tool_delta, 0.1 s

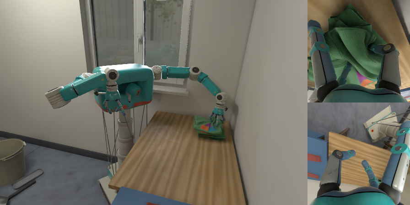R -216 441 938, 0 100 0, 68 0 74, 26, tips 0 -20 123, 96 0 108, 0 20 123, -96 0 108. L 517 684 1284, -7 99 -9, 96 5 -28, 48, tips 0 37 122, 94 0 111, 0 -25 119, -92 0 112. Base. Camera 1560, 1 38 93, 100 -3 0

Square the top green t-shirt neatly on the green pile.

R500500500500500500501t500499500i501500500m500500500r500500500 L501494502501500500454t500476492i494500504m500526489r505500504
